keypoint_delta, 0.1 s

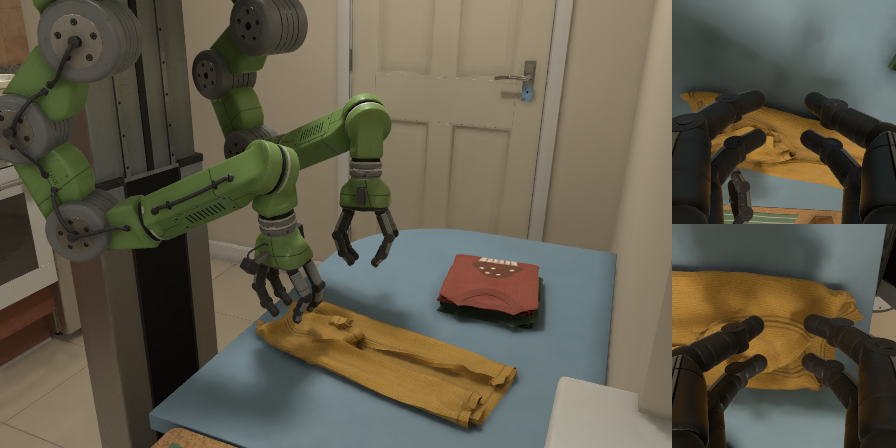R -75 507 918, 11 99 9, -84 4 55, 30, tips 18 -23 147, 18 23 146, -18 23 147, -18 -23 146. L 53 470 1044, 0 98 -19, 97 -4 -23, 30, tips 18 23 146, 18 -23 147, -18 -23 147, -18 23 147. Base. Camera 574, 0 36 93, 100 0 0

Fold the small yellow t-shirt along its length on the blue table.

R487498503511498500504501505t500500500i500500500m500500500r500500500 L464510502495498490506500496t500499500i500500500m500500500r500500500 B500500500
